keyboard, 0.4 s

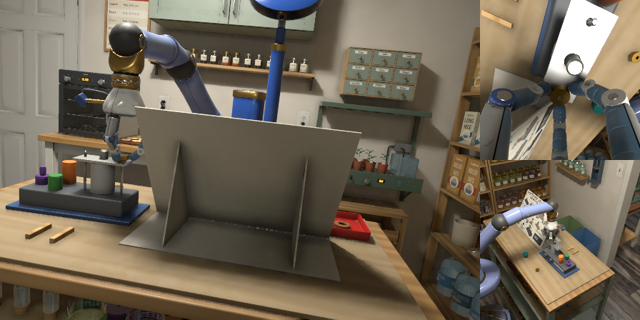R -255 158 763, 0 100 1, 26 -1 97, 29, tips 0 -22 147, 20 11 147, -20 11 147. Base. Camera 313, 2 18 98, 99 -11 0

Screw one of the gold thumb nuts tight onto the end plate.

> x21 thumb 0 1 0 index -5 -3 0 middle 7 -3 0
